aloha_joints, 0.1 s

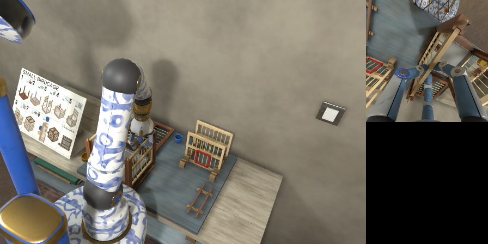R joints 6 14 22 126 -9 42 -65, 399 80 215, 0 -2 -100, 3 100 -2, 15, tips 0 -7 146, 16 12 147, -15 13 147. Torso joints 584. Base. Camera -366 -392 1107, 71 29 -64, 44 -89 9
[0.108, 0.238, 0.391, 2.198, -0.164, 0.739, -1.142, 0.10, 0.000, -0.007, 0.146, 0.016, 0.012, 0.147, -0.015, 0.013, 0.147, 0.584, 0.000, 0.000, 0.000]

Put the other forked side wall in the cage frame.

[0.107, 0.241, 0.391, 2.196, -0.165, 0.738, -1.140, 0.09, 0.000, -0.009, 0.146, 0.017, 0.010, 0.147, -0.015, 0.011, 0.147, 0.584, 0.000, 0.000, 0.000]
